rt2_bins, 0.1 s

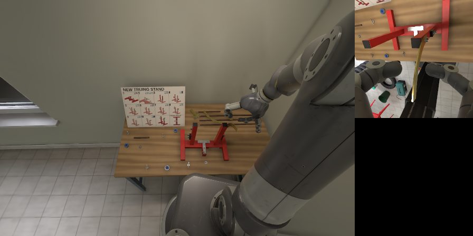R 466 -11 363, 0 33 -95, 3 -94 -33, 36, tips 0 -31 158, 30 125 157, 0 29 160, -30 125 157. Base. Camera 9 172 981, 54 12 -83, 22 -98 0

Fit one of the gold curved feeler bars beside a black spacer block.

0 125 134 131 107 120 150 196 128 128 128 128 128 128 128 128 128 128 128 128 128 128 128
